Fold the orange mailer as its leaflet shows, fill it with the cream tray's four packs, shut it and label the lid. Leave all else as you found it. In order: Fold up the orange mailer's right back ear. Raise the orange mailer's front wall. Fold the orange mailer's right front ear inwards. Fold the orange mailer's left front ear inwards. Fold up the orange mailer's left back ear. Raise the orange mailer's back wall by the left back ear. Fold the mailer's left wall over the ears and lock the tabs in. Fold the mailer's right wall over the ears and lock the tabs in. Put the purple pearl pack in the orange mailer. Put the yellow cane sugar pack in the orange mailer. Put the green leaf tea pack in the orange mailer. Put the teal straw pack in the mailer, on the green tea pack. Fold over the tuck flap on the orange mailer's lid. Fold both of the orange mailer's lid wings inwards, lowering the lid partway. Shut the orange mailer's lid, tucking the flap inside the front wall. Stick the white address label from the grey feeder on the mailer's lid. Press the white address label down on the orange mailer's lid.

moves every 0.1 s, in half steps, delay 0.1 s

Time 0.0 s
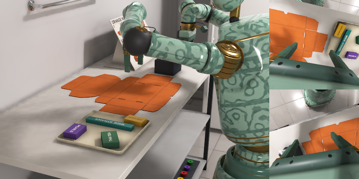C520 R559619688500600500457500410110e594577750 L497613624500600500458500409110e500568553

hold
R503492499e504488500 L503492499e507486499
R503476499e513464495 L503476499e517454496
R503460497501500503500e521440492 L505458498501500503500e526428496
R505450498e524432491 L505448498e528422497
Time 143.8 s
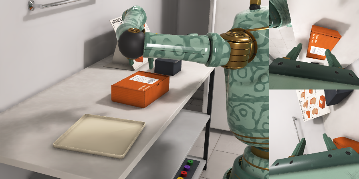C520 R544607697425514565512599494060e630606717 L504611626514595528412499548080e497567539

hold
hold
hold
hold
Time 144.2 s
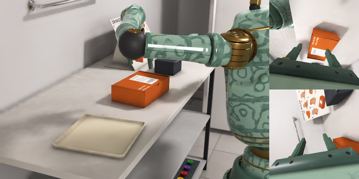C520 R544607697425514565513599494060e630606717 L504611623515595527412500548080e497567537

hold
hold
hold
hold
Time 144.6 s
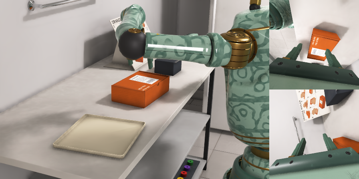C520 R544607697425514565513599494060e630606717 L504611623515595527412500548080e497567537

hold
hold
hold
hold
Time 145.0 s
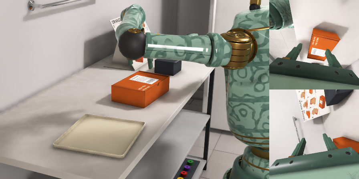C520 R544607697425514565513599494060e630606717 L504611623515595527412500548080e497567537

done
